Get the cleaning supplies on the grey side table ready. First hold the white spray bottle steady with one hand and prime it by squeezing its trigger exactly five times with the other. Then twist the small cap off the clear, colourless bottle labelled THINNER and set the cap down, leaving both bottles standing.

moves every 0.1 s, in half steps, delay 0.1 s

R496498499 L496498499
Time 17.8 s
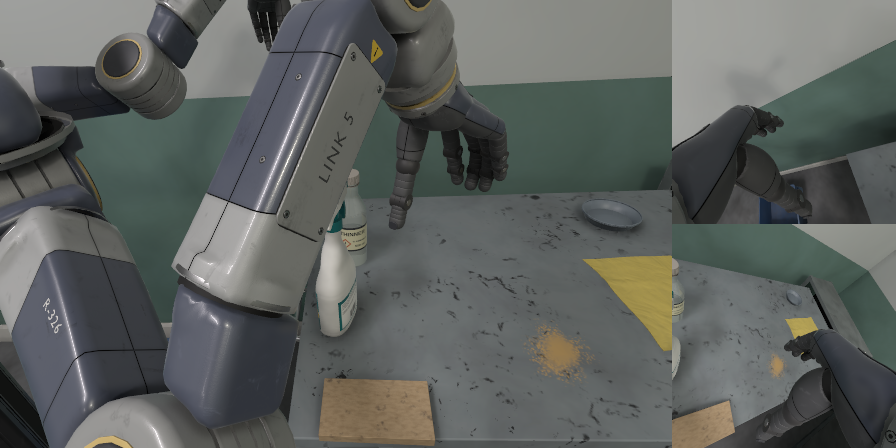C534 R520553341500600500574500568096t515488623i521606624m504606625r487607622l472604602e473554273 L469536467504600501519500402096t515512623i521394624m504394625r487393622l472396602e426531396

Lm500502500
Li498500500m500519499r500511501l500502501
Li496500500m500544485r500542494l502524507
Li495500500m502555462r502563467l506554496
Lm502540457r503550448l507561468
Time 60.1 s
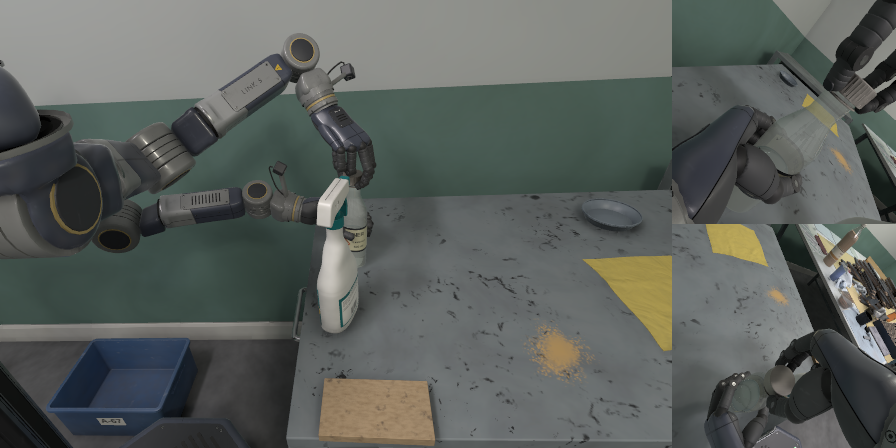C534 R501588421498600501571502429034t515521625i524570626m506569625r490540566l479539560e420563399 L504617418563525427424500435036t516482623i521432625m504430625r488426621l472416610e375610423

Rt500502500i500497499m501500500 Lt498470492m501511496l500501500
Rt501516497i499490498m500495498r500500499l500500499
Rt502529493i498485496m499490496r500500497l500500497
Rt502530491i498484496m499488495l501500497
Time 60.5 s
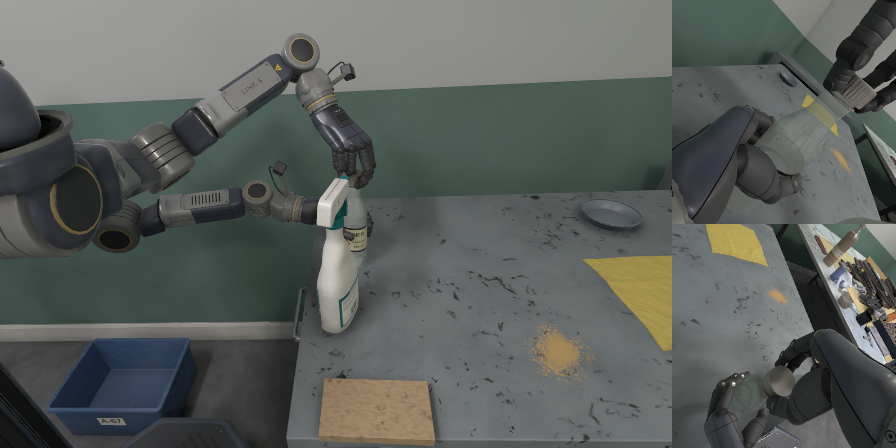C534 R501588421498600501571502429032t515522624i524569626m506568625r490540566l479539559e420563399 L504617418563525427424500435036t515482623i521432625m504430625r488426621l472417610e375610423

Ri498483495m500487495r500500497
Rt503529491r500500497l501501497
Ri498482495m500486495r500500497
Rt503533488i497480494m499485494r500500497l500500498
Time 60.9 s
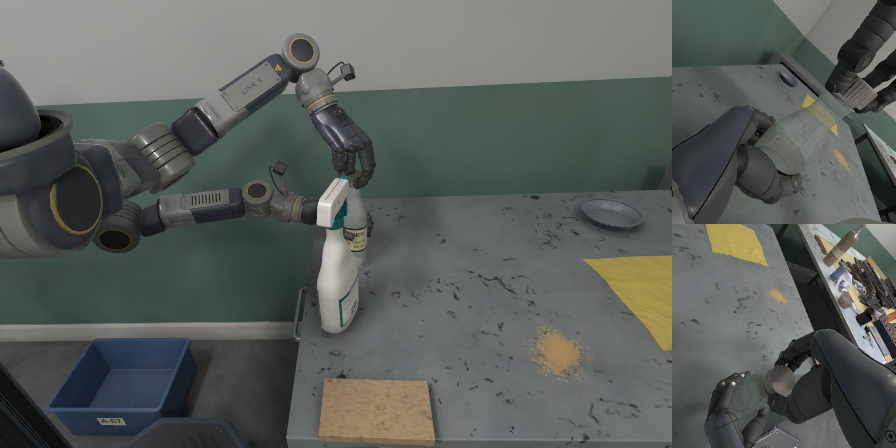C534 R501588421498600501571502429030t515523624i525568626m507567625r490540561l479540555e420563399 L504617418563525427424500435036t515482623i521432625m504430625r488426621l472417610e375610423

R498498498500492500500t504539484i496478492m499482492r500500497l500500498
R498498498500480500500l500500498
R498498500500470500500r500501498l500501498
R500498498500466500500l500501498
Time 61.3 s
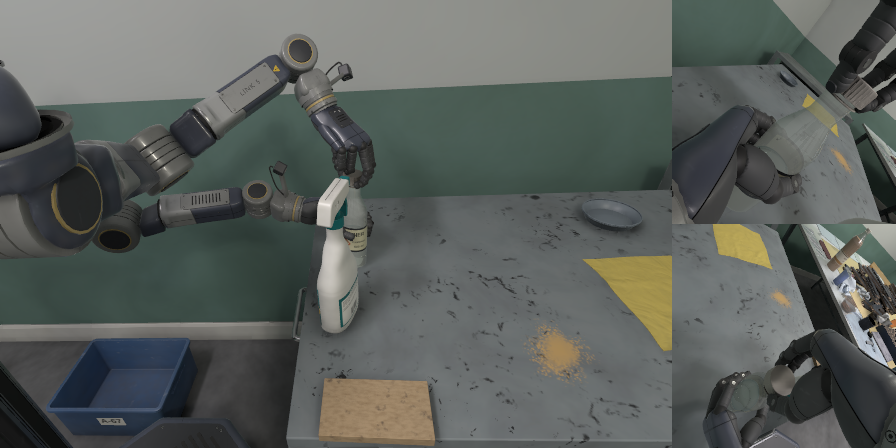C534 R501588421498600501577502437030t517523624i523569626m506566625r490540558l479540553e418565398 L504617418563525427424500435036t515482623i521432625m504430625r488426621l472417610e375610423

R500498498500462498500
R498498498502458498500t498538484i498477492m500485493r499501499l500501499
R498498498502456500500
R500498500500452500500t492538485m500487494r500501499e481508493
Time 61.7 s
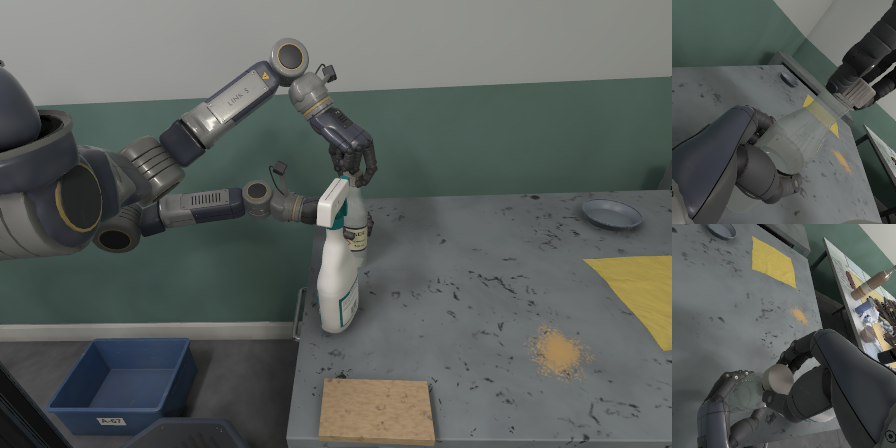C534 R501588421498600501592502461028t524524624i523569626m506564624r490541557l478541551e413569396 L504617418564525427425500434036t516482623i521432625m504430625r487426621l472417610e375610423

R500498500500446498500
R498498498502436498500t489538484r500501499
R498498498502426500500 Lt496472493r500506499l500501500
R500498498500412500500e504498503
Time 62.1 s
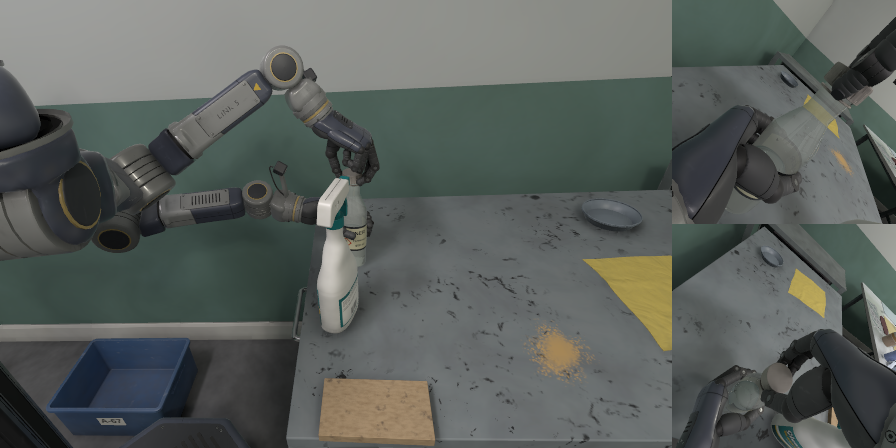C534 R501588421498600501600502503028t524523624i523569626m506563624r490542556l478542551e410571395 L504617418564525427425500434027t515477623i520436624m504433624r488428621l472417610e375610423

R500498498500404498500t488538484r500501499 Lt498476494i500515496r500507499
R501500496502402498500
R501500494502402498500t501537485i497479493m500482492
R501500496502400500500t507536487e573478514 L498500502
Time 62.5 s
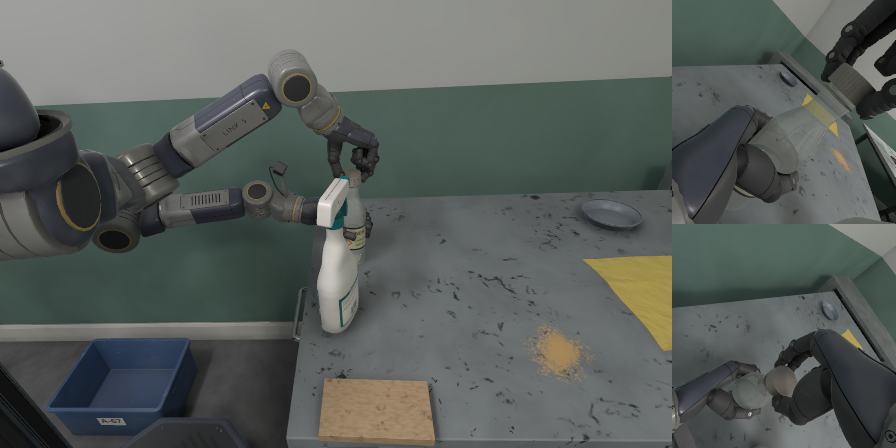C534 R501588421498600501575500567028t506524623i525567625m506568625r490543556l478542551e417569397 L504617417563525427424500435027t513477623i521436624m504434623r487429621l472418610e375610423

R501500496500400500500t510536487m499480492
R501500496500402500500
R501502496500402500500t509538486e591476498 Lt500476493m500506498r501506498l500501500
R499502494500402502500
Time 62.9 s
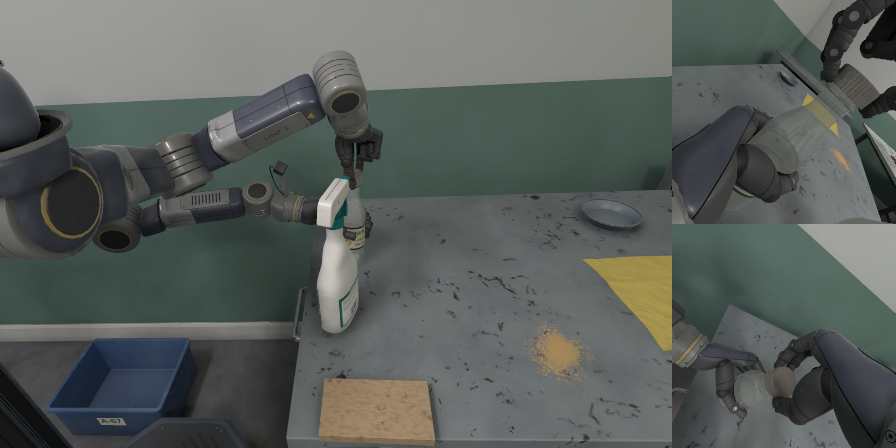C534 R501587421500600502502498600029t510523624i525567625m507567625r490543556l478542551e435565398 L504617418563525427424499435027t513477623i521436624m504434623r487430621l472418610e375610423

R499502494500420502500t508539485m498482492e567466495
R499502494498458502500
hold
Rt508539485 Lt501476494r500506499
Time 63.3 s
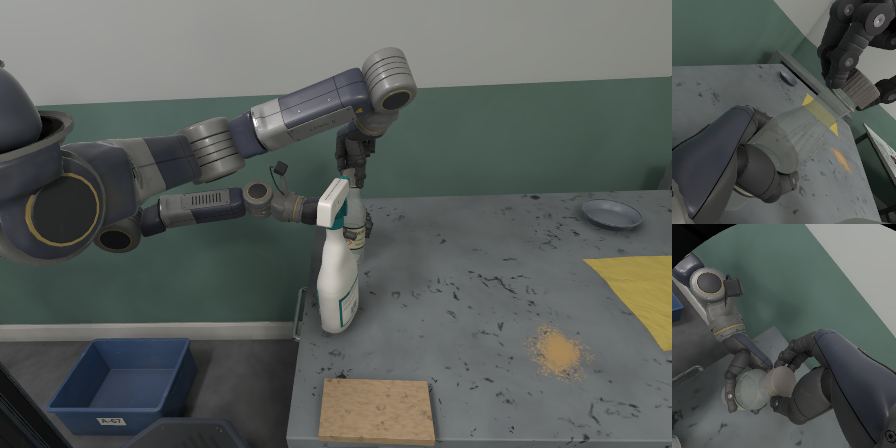C534 R501587421499600502466498594029t511523624i525567625m505567624r490543556l478542551e443560397 L504617417563525427424499435026t513477622i521436624m504434623r488430621l472419610e375611423

hold
Rt504523494i498489497m500490497
R501502496498500500500t500502500i500499500m500499500
Rt500499500i500501500m500501500
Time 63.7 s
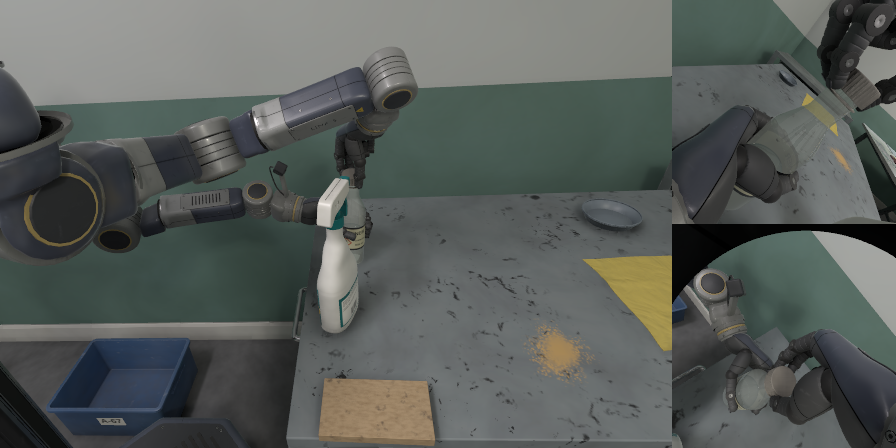C534 R501587421498600502465498594030t512522624i525568625m505567624r490543556l478542551e443560397 L504617417563526427424500435027t513477622i521436624m504434623r488430621l472419610e375611423

Rt500498500i500502500m500503500
Rt500497499i500503500m500503500
Rt501493499i500506500m500507500r500499502l500499501 Lt502476493r500507498
Rt502490500i499513500m500514500r500498504l500499503
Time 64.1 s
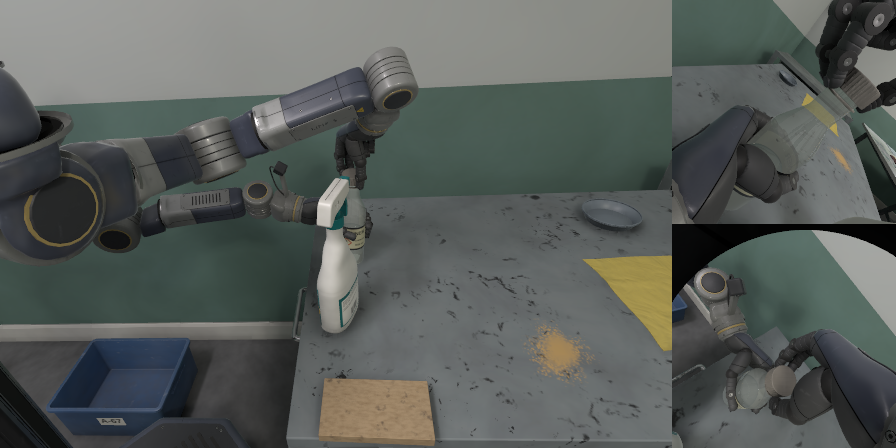C534 R501587421499600501465498594037t512519624i525572625m505571625r490543556l478542551e443560397 L504617417563526427424500435027t514477622i521436624m504434623r488430621l472419610e375611423

Rt502494500i499513499m501514500l500499503
Rt502498501i499506500m501505501r500499506l501499505
Ri499499500
R496498499500508500500m500497500l500500503
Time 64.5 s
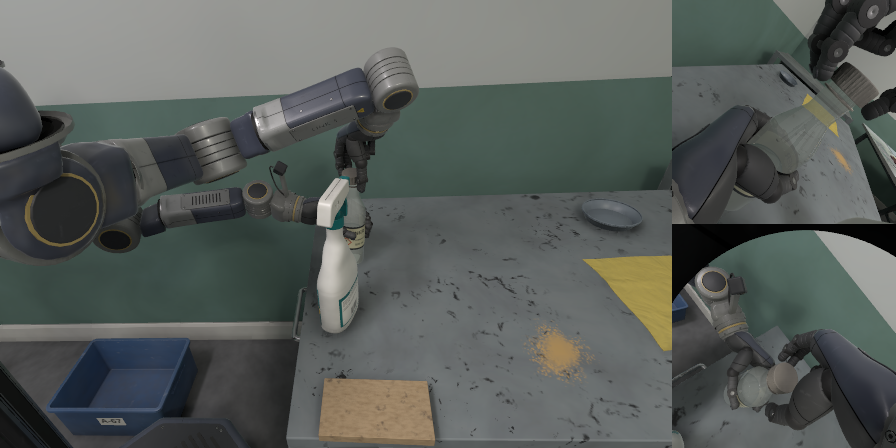C534 R501588421499600501465499594057t514512624i524584625m506583625r490541562l478540556e443560397 L504617418563525427424500435026t514476622i521436624m504434623r487430621l472419610e375611423

R498498500500528500500t501501500i500498500r500500502l500500502 Lt502477494r501507498
R498498500500552500500r500500502l500500502
R498498500498574500500e434506512
R496498497498590502500r500500502
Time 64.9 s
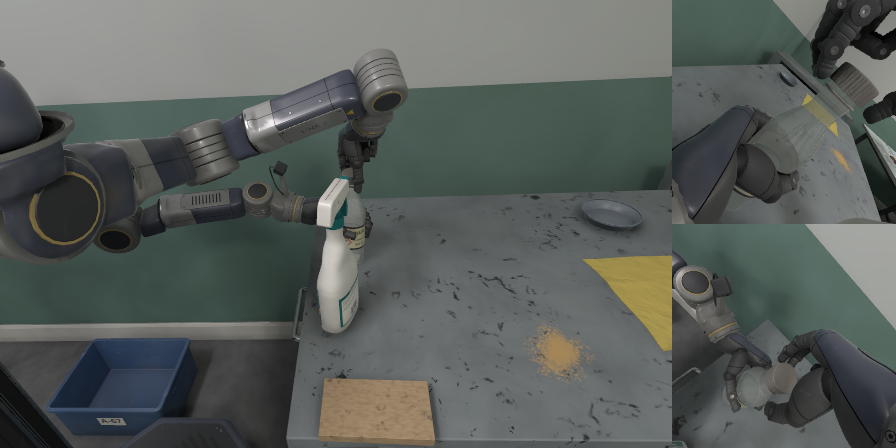C534 R501588421499600501493499600053t515513625i524581625m506581625r490541565l478540559e434562399 L504617418563525427424500435026t514477622i521436624m504434623r488431621l472419610e375611423

R496498497498596502500l501499501
R498500498498596500500e416516497
R500500500498594500500
R498500500498594500500
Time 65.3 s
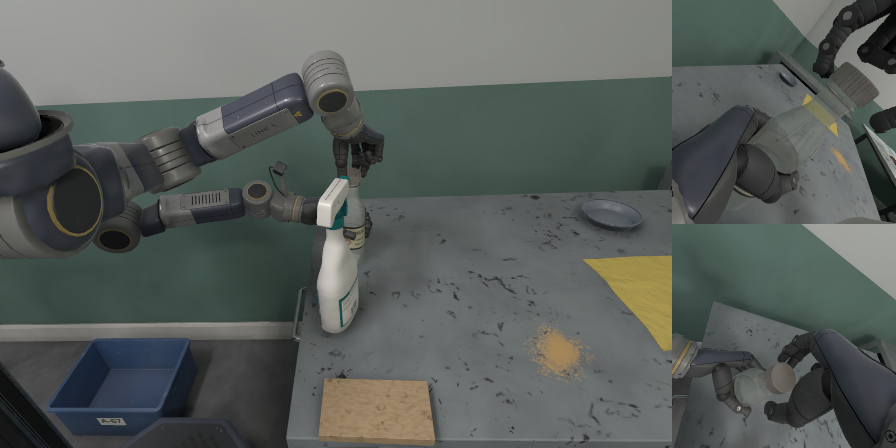C534 R501588421498600501560500580053t515513625i524581625m506581625r490541566l479539560e416565398 L504617418563525427424500435026t514477622i521436624m504434623r488430621l472419610e375611423

R498498500498596500500
R498498500498596500500
R500498500498596500500
R500500500498596500500 Lt503476494m500505499
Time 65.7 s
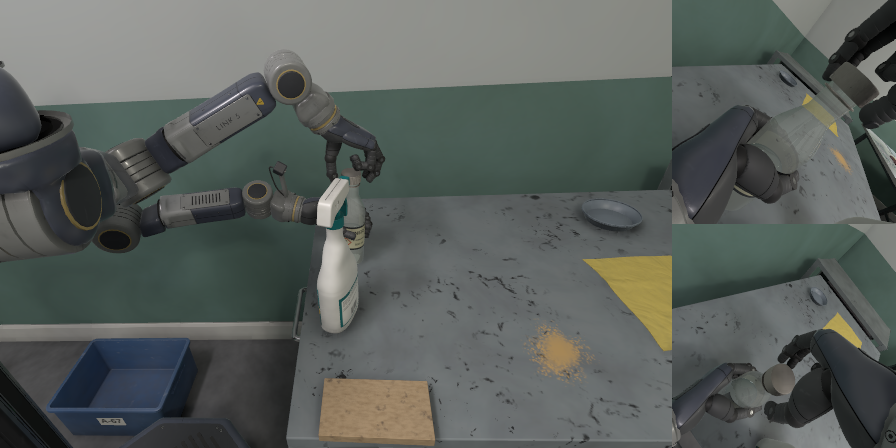C534 R501588421498600501598502521053t515513625i524581625m506581625r490541566l479539560e408568396 L504617418563525427424500435026t514477622i521436624m504434623r488430621l472419610e375611423

R500500500498596502500e521486509
R500498498498596502500
R500498498498596500500
R501498496498578500500e551466515
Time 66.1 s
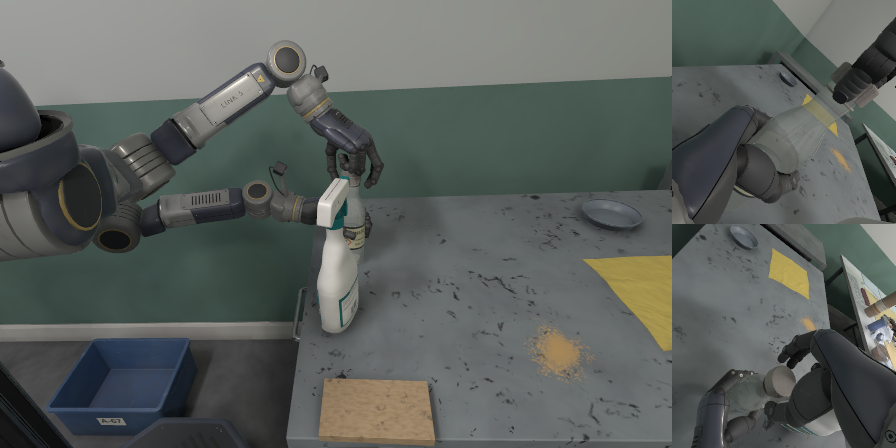C534 R501588421498600501587502451053t515513625i524581625m506581625r490541566l479539560e415564399 L504617418563525427424500435026t515477622i521436624m504434624r488430621l472419610e375610423

R501498496500540500500
R498498498
hold
hold
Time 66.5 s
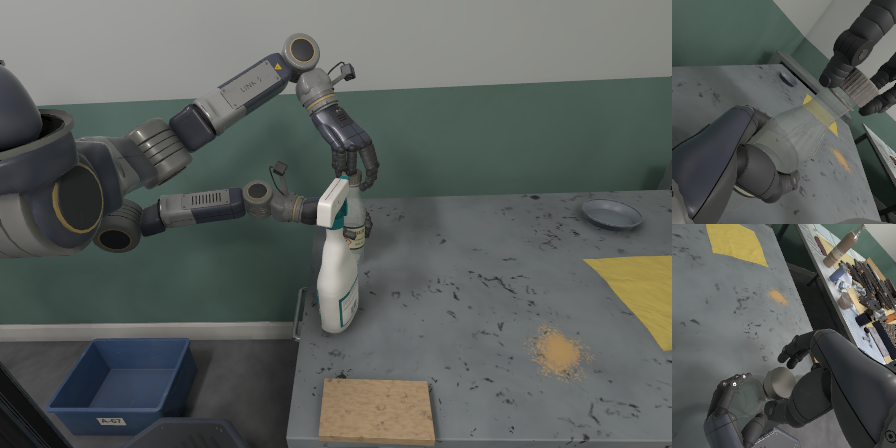C534 R501588421498600501571501430053t515513625i524581625m506581625r490541566l479539560e419561400 L504617418563525427424500435026t515477622i521436624m504435624r488431621l472419610e375610423

R498500500500500500500t500505500i500495500m500495500
hold
Rt500505500i500495500m500495500
Rt500504500i500495500m500495500
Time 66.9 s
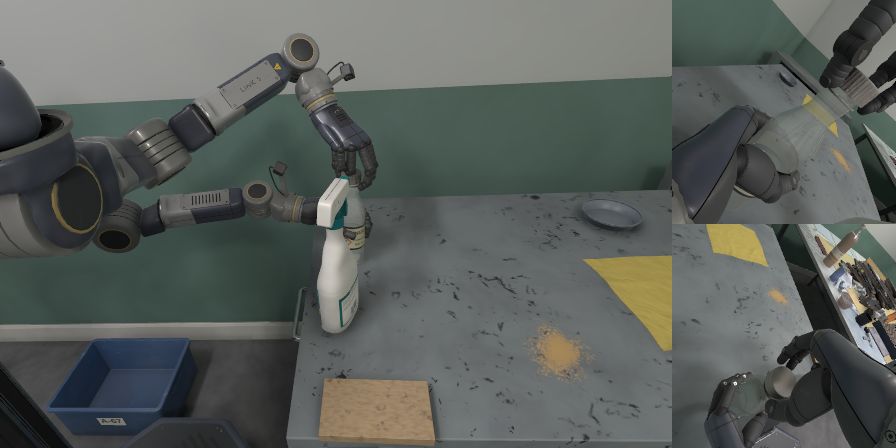C534 R501588421498600500571501430045t515517625i524577625m506577625r490541566l479539560e419561400 L504617418563525427424500435026t515477622i521436624m504435624r488431621l472419610e375610423

Rt500504500i500495500m500495500
Rt500504500i500495500m500496500
Rt500499500i500495500m500496500
Ri500495500m500496500
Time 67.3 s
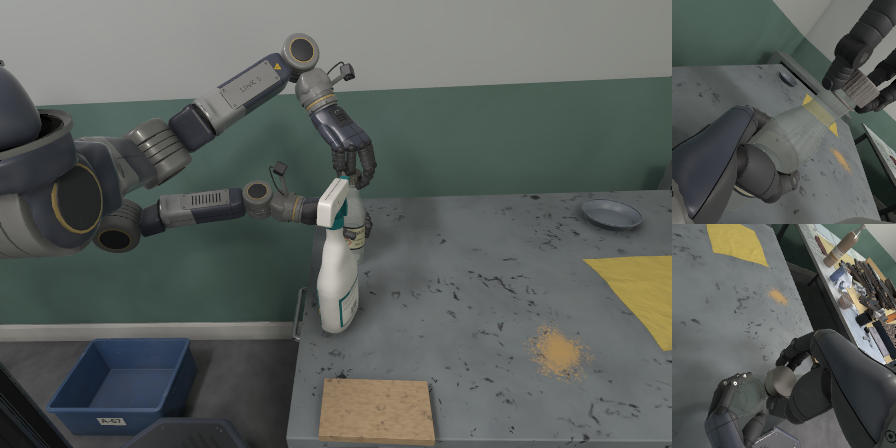C534 R501588421498600501571502430036t515520625i524570625m506571625r490541566l479539560e419561400 L504617418563525427424500435026t515477622i521436624m504435624r488431621l472419610e375610423

Ri500495500m500496500
Ri500501500m500496500
Ri500501500m500496500
Rm500495500
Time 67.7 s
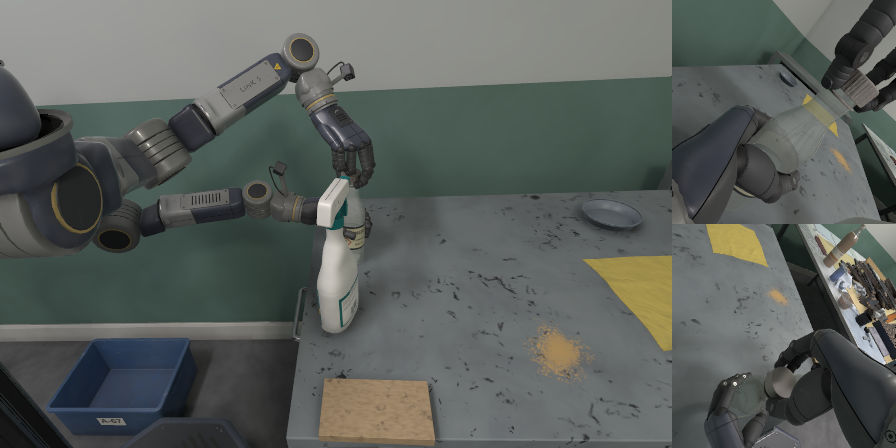C534 R501588421498600500571501430035t515517625i524568626m506567625r490541566l479539560e419561400 L504617418563525427424500435026t515477622i521436624m504435624r488431621l472419610e375610423

Rt501514497i499493498m500496498r500500499l500500499
Rt502525494i498488497m500492496r500500497l500500497
R500498498500492500500t501521496i499491498m500493497l501500497
R500498498502472500500t502522495i499489497m500490496r500500497
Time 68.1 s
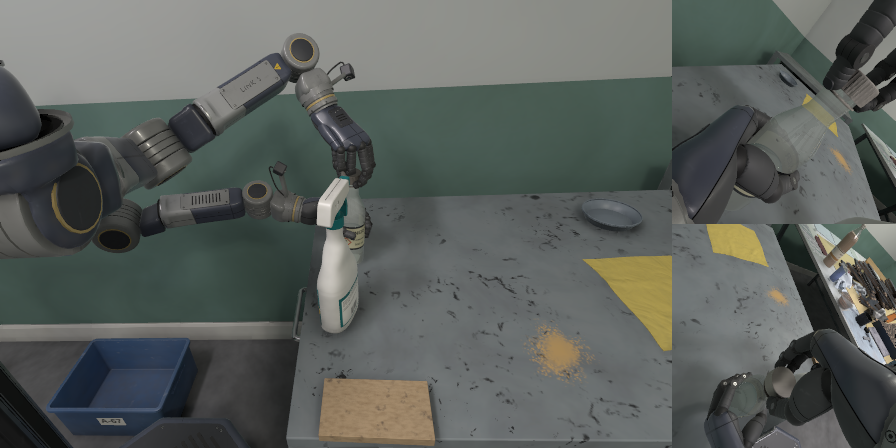C534 R501588421498600500572502430031t515520624i524567625m506566625r490541564l479539558e418562399 L504617418563525426424500435026t515477622i521436624m504435624r488431621l472419610e375610423

R498498498502448500500t502526493i498487496m499488495r500500497l501501497
R496500497502424498500t502528492i498486496m499487495e455524488
R498500498502410498500r500500497l500500498 Lt503476494r500508497
R499498496500406498500t501529491i498485495m500487494r499500497l500500498
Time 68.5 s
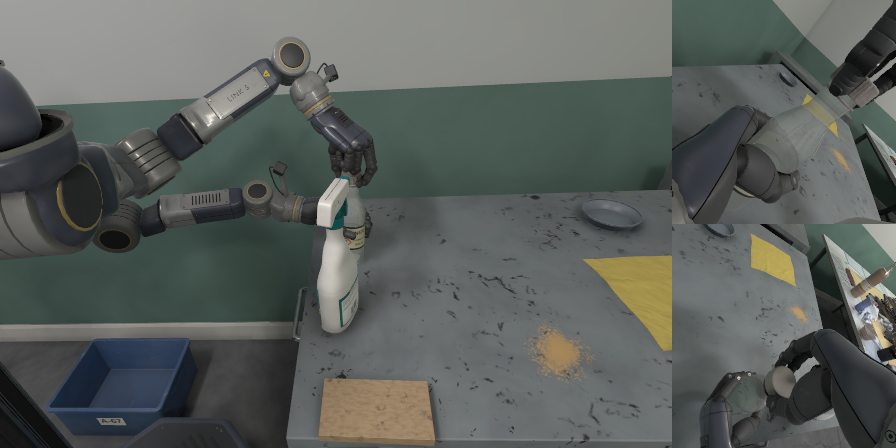C534 R501588421498600501595502468030t516521624i524567625m505565625r491541561l480540555e410566397 L504617418563525427424500435026t515477622i521436624m504435624r488431621l472419610e375611423

R498500498500404498500t501533489i498483494m500485493l500500498
R498500498502404498500t502536487i497481494m500483492r500501497l500501498
R498500498502404500500t502538486i497480494r500501498e521482511
R498500498500404500500r500501498l500501499
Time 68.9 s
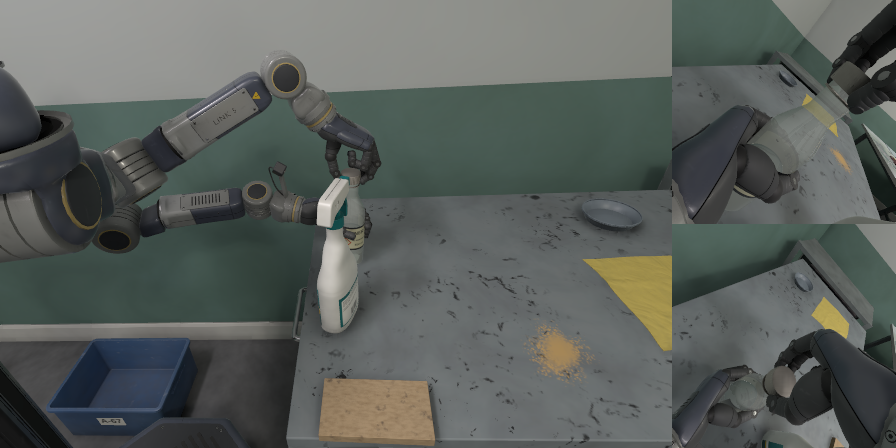C534 R501588421499600501593501538030t516521624i524567625m506565625r490541558l479540552e409566397 L503617418563525427424500435026t515477623i521437624m504435624r487431621l472419610e375611423

R498500498500402500500r500501499l500501499
R499500496502402500500
R499502496502402502500e586476509
R499502496500402502500t501537486i497480493r499501499
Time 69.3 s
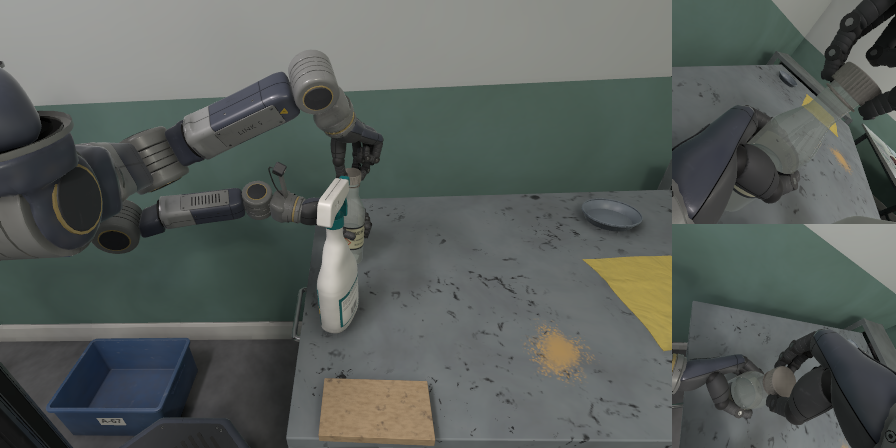C534 R501587421499600501545499590030t516521624i524567625m506565625r490542557l478541551e424562400 L504617417563525427424500435026t515477623i521437624m504435624r487431621l472419610e375611423

R497502496500402502500
R497502496500404502500e590484490
R499500496500422502500 L500498502500500500500
R499492496500458502500
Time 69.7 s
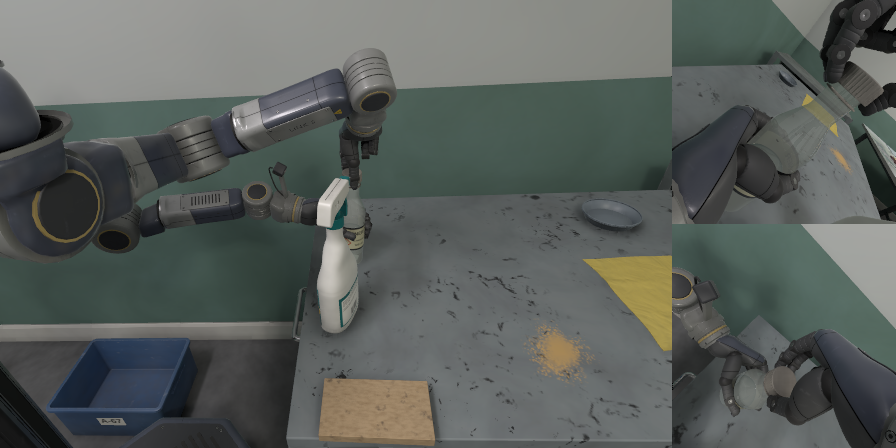C534 R501587421499600502476498597030t515521624i524566625m506565624r490542556l478541551e441559398 L504617417563525427424500435026t515477623i521437624m504435624r487431621l472419610e375611423

R497490496
R497492496t503535487i498482494m499484493l500501500
Rt502527492i498486496m500487495r500501499l500501499
hold
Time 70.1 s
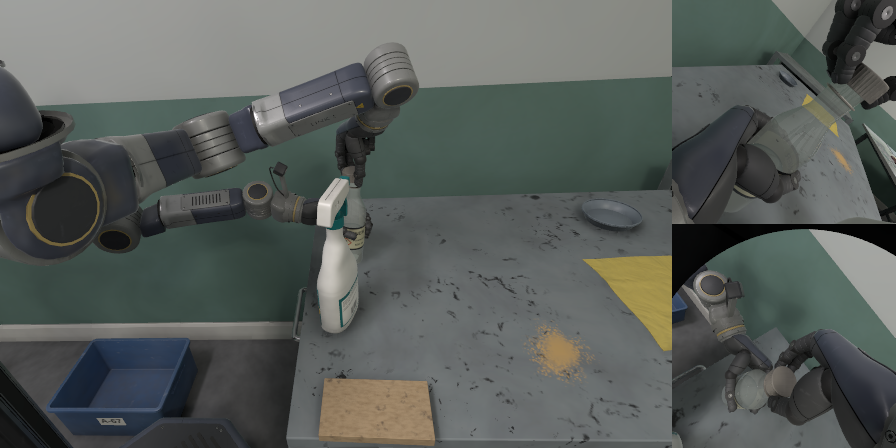C534 R501586421498600501465498594030t514522624i524566625m505566625r490543556l478542551e443558398 L504617418563526427424500435026t516477623i521437624m504435624r487432620l472419610e375611423

R498498498
R498490498e502488502 Lt501486498i499508498m500502500r500504499
R496476499e499472506 Lt500499500i500501500m500501500r500501500
R496464501498502500500l500500501e495454509 Lt500501500i500499500m500499500r500499500l500498500
